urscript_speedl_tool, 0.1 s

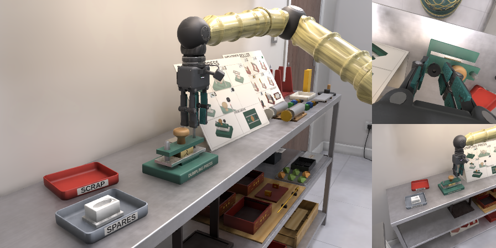R 21 241 946, 1 100 0, -61 0 -79, 35. Camera 373, 0 26 97, 100 1 0

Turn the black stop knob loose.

speedl(in_tool([-0.004, -0.002, 0.001, 0.02, -0.02, 2.06]), a=5)
rq_move(176)
